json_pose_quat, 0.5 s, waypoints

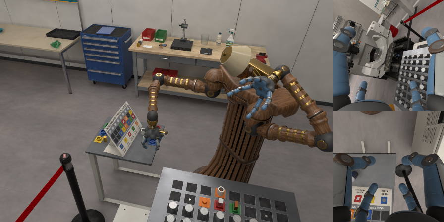R 625 -194 973, 0 -1 -100, 99 11 0, 94, tips 0 -57 178, 57 0 179, 0 57 179, -57 0 178. L 336 338 1656, 95 16 -28, 10 -97 -22, 195, tips 0 110 179, 110 0 179, 0 -110 179, -110 0 179. Base. Camera 1163 1062 2346, -37 -71 -61, -90 44 3
{"right": {"position": [0.625, -0.194, 0.973], "rotation": [0.002, 0.665, 0.747, -0.001], "gripper": 0.094, "thumb": [0.000, -0.057, 0.178], "index": [0.057, 0.000, 0.179], "middle": [0.000, 0.057, 0.179], "ring": [-0.057, 0.000, 0.178]}, "left": {"position": [0.336, 0.338, 1.656], "rotation": [0.121, -0.800, 0.025, -0.587], "gripper": 0.195, "thumb": [0.000, 0.110, 0.179], "index": [0.110, 0.000, 0.179], "middle": [0.000, -0.110, 0.179], "ring": [-0.110, 0.000, 0.179]}, "base": [0.000, 0.000, 0.000]}

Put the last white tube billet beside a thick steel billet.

{"right": {"position": [0.576, -0.003, 1.008], "rotation": [0.001, 0.664, 0.747, 0.000], "index": [0.057, -0.001, 0.179], "ring": [-0.056, 0.000, 0.178]}, "left": {"position": [0.336, 0.339, 1.656], "rotation": [0.120, -0.800, 0.025, -0.587]}}
